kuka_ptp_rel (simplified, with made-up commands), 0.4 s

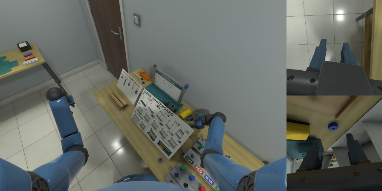R joints 34 19 61 40 -92 -107, 513 -329 73, 22 63 -74, -94 34 0, 48. L joints 28 20 96 -4 -94 -2, 554 488 240, 30 24 -92, 47 -88 -7, 32. Torso joints 749. Base. Head 0 52. Camera 106 0 918, 62 0 -78, 0 -100 0

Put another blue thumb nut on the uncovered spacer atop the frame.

R: PTP_REL {A1 -4.81, A2 0.02, A3 -3.67, A4 0.97, A5 5.84, A6 1.16}
